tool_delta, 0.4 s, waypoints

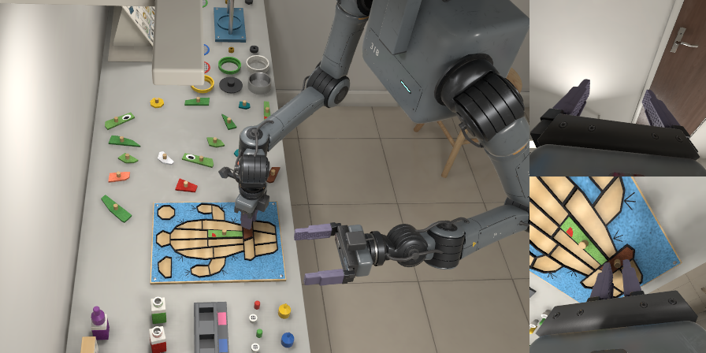R 72 1420 1071, 0 100 0, 43 0 90, 21. L 167 1072 727, -99 3 -16, 16 0 -99, 94. Base. Camera 1470, 6 75 65, 100 -8 0

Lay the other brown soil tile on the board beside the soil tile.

R514627481500500551500 L500500500
